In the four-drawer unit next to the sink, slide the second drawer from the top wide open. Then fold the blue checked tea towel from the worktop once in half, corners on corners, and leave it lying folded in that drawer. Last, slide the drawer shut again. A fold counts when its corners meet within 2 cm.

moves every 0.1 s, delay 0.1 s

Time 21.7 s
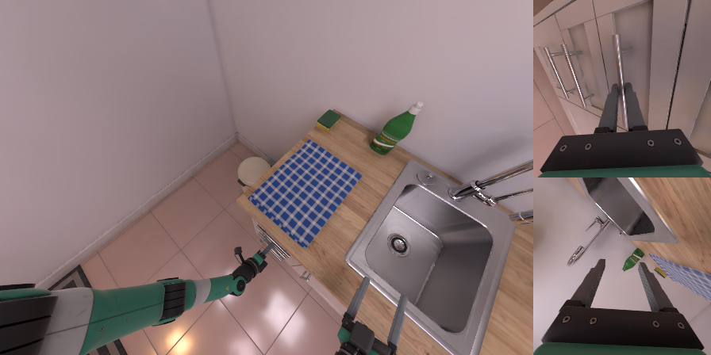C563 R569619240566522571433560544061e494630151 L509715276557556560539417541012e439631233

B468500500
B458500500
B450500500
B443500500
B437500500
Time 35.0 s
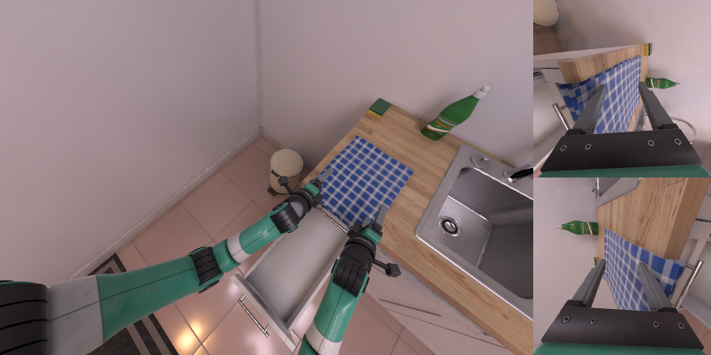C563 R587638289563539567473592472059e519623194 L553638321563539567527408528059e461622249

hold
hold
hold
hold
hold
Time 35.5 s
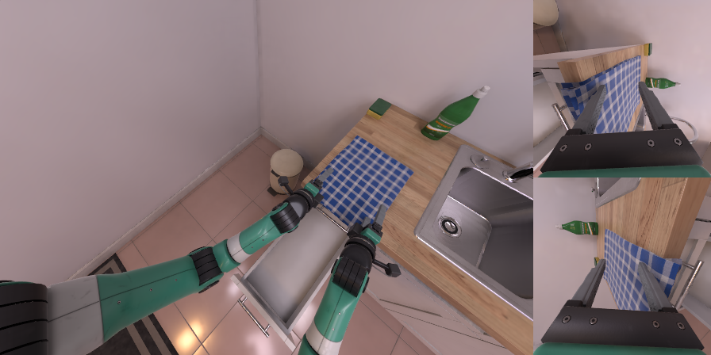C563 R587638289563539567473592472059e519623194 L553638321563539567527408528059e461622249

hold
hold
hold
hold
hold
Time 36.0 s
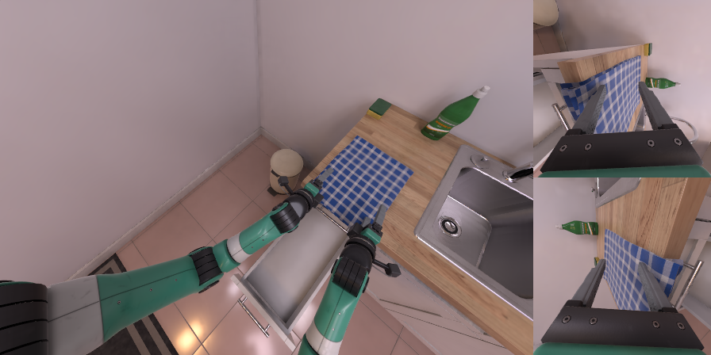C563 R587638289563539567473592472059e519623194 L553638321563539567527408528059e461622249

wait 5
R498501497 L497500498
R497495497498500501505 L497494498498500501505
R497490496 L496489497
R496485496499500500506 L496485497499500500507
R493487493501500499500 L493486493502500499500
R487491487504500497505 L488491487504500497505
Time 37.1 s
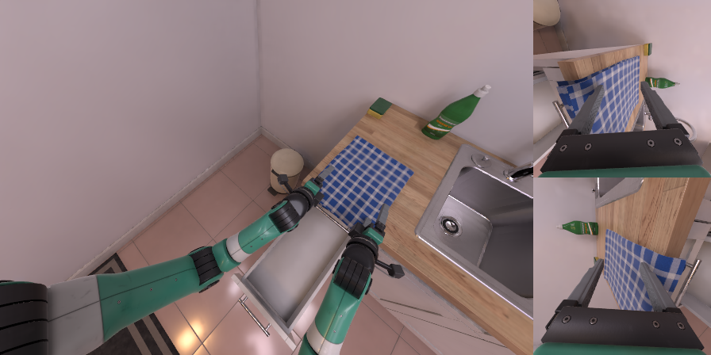C563 R587635288563541566472591470066e519622195 L552634321563541566528409530067e462622250

R479496478506500495500 L481496478506500494500
R473497472508500492505 L475498471508499492505
R470498468509500491500 L472499467509499491500
R470500468510500490500 L471500467510499490500
R475509473510500490500 L476509473510500490500
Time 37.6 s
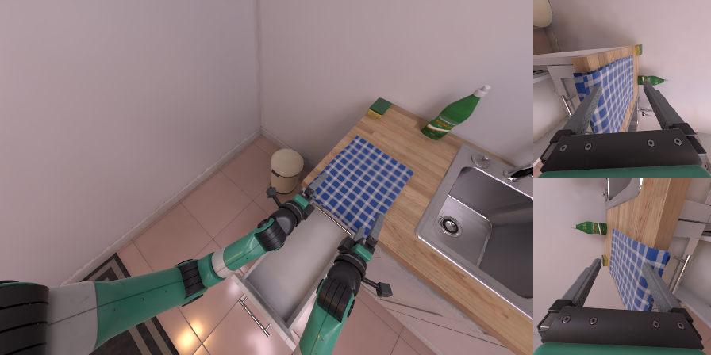C563 R578633279566529569480596479076e513628184 L544633311565529570520404521077e452627242

R482518480510501490503 L482518481511500490500
R489528488510500491500 L488528488510500491500
R493532493509500491500 L493533492509500491500
R496534496509499492500 L497534495508500492503
R498533500508499492500 L500533499508501492500
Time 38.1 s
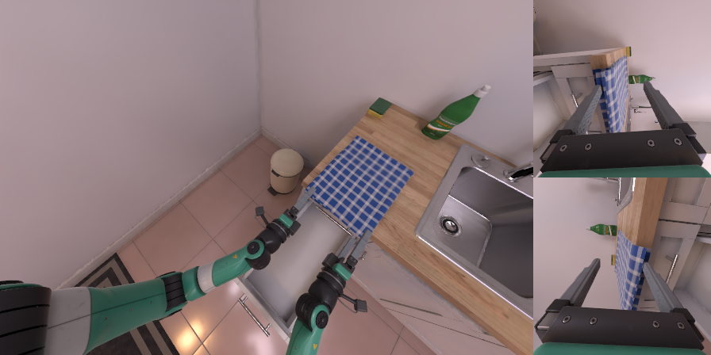C563 R572641272569511571493599492079e506631171 L537641305567511573507401508077e440631235

R501529504507499493500 L505528502508501493500
R507519512506499495500 L511519508506502494500
R512509517505499497500 L516509512504501496500
R515502518503499498500 L517502515502501497500
R514500516 L515500515
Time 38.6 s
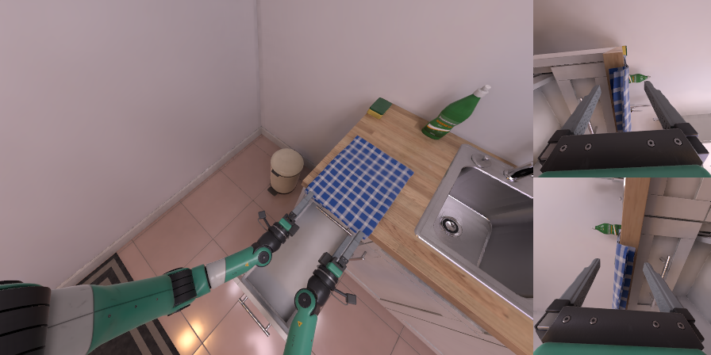C563 R574650275569499572501600500079e508630176 L540650307568499573499400499080e445630238

R511500511501500499500 L511500512501500499500
R508500508501500499489 L508500509501500499488
R505499505 L505499506
R503498503500500500471 L503498503500500500468
R502498502500500500500
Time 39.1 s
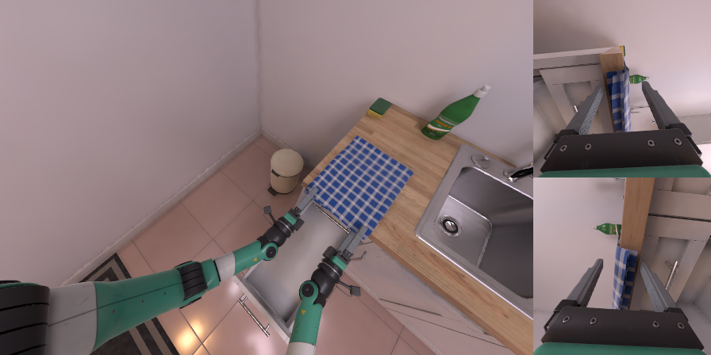C563 R578650279569497573502600502061e511628183 L544650311569497573497400498064e451628241

R501498501500500500476 L501498501500500500473
hold
R500498500500500500481 L501498501500500500481
R500498500
R500498500500500500496 L500498500500500500496
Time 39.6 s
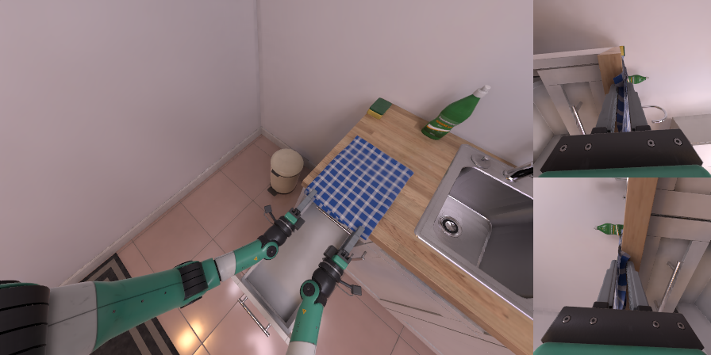C563 R578649279569497572502600502015e512628183 L544649311569497573497400498015e452627242

L500499500
hold
R500500500500500500494 L500500500500500500493
R500500500500500500494 L500500500500500500493
R501500501 L500502500
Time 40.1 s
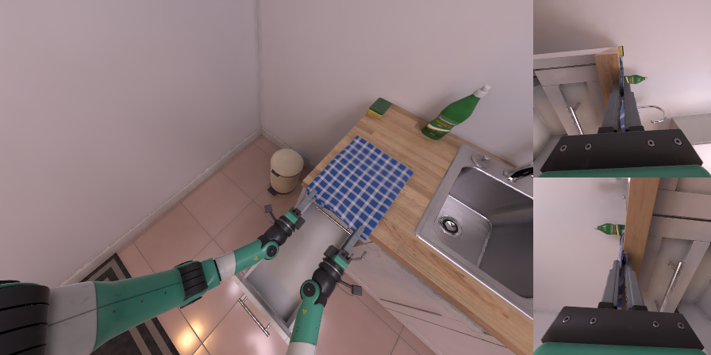C563 R578649279569497572502600502008e512628183 L545648311569496573497400498006e451627242

R501500501
hold
L500501500499500501490
hold
L500502500
hold
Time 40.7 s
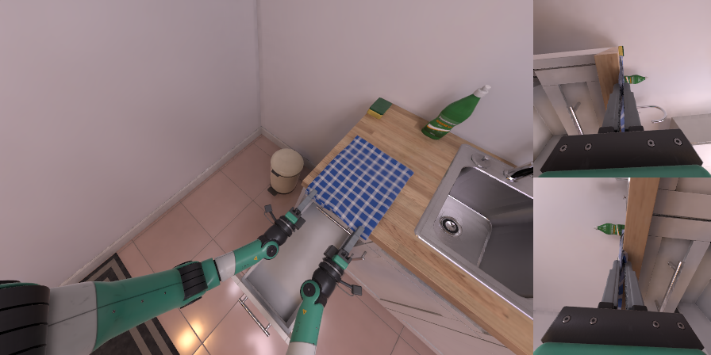C563 R578648279569497573502600502008e512628183 L545648311569497573497400498005e451628241

hold
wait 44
R501489500 L499491500500500500500
R501476500 L498478500
R500457499 L497460499
R500443499501500499500 L497446498501500499500
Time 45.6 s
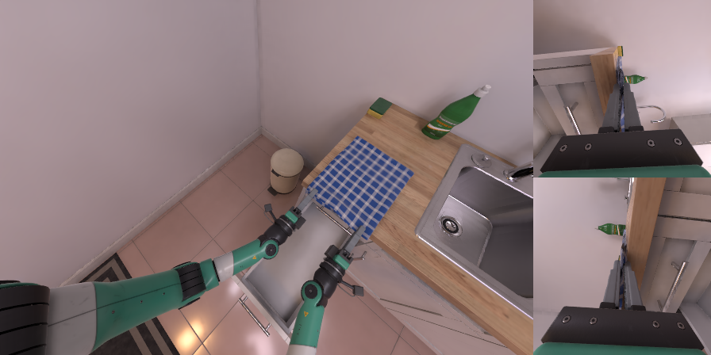C563 R578645279569497573502600502005e511628182 L544645311569497573498400498005e450628241

R497435497502500498500 L496436496502500498500
R495431495503500497500 L495433494503500498500
R494430493504500497500 L494431493504500497500
R493430492504500496500 L492431493504500496500
R492431491504500496500 L491431492505500496500
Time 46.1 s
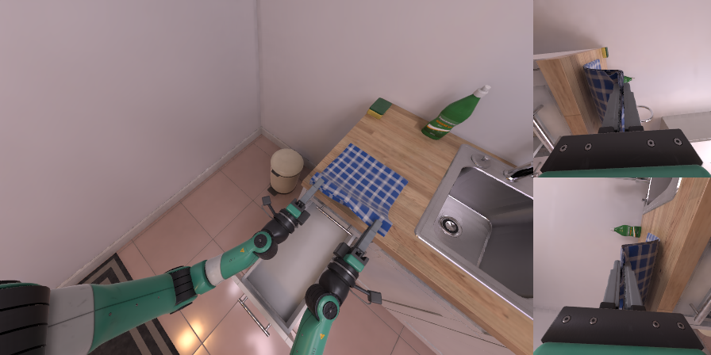C563 R577620278569493572505600505006e509630178 L543620309569494572496400496005e445629239

R490433489505500495500 L489433490505500495500
R485440483505500495500 L484439484506500495500
R479448476506500495500 L478448477506500495500
R470462467506500494500 L469461468506500495500
R464475461506500494500 L463475462506499495500
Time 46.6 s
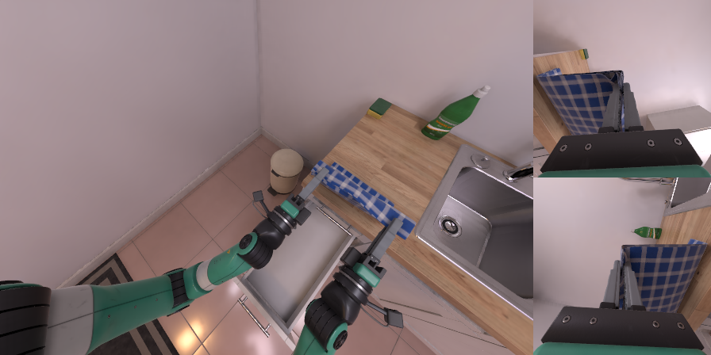C563 R571595272568485572510599511006e508630176 L537596303568485571490401489005e444630237

R462493458 L460493459504499496500
R462509459502500499500 L461509460502499498500
R467520464500500501500 L466521465500500500500
R472526469499500501500 L471526470499500501500
R478525476499501501500 L477525477499500501500
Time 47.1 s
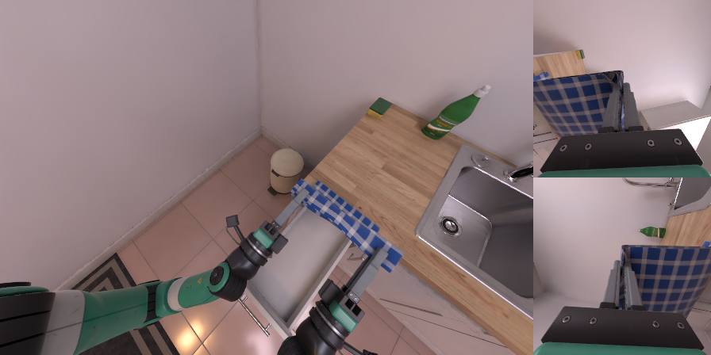C563 R556595256567481572513598514006e502631159 L522595288568481571487402486005e428631231

R483521481499501501500 L482521482499500501500
R490514488 L489514489
R495507494500500500490 L494508495
R499503498
hold
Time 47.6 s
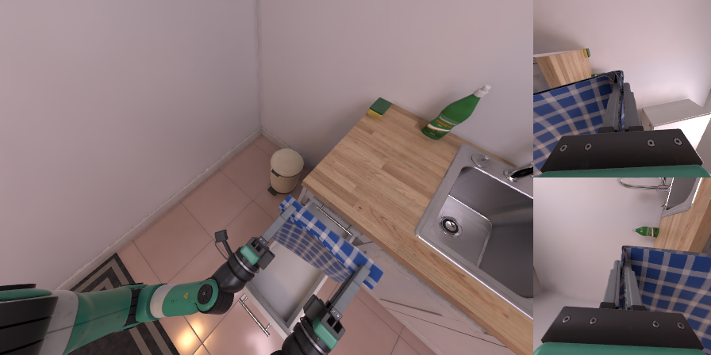C563 R551601250568482572512598513006e501630148 L517602282568482571488402487005e417630230

hold
hold
hold
hold
hold
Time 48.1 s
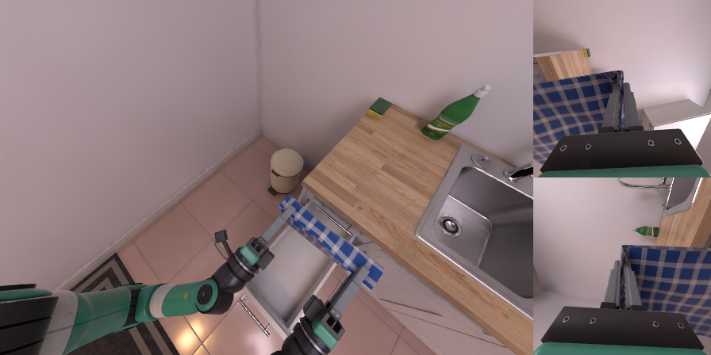C563 R551602250567482572512598513005e501630148 L517602282568482571488402487005e417630230

hold
hold
hold
B499497503
B498493509
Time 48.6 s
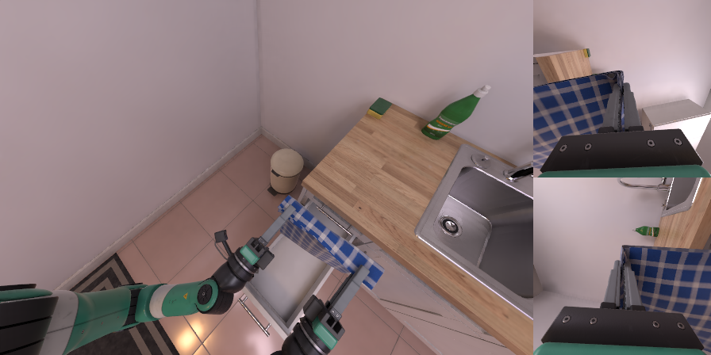C563 R551602250567482572512598513005e501630148 L517602282568482571488402487005e417630230

B497488517
B496483525
B495478532
B494473539
B494469545
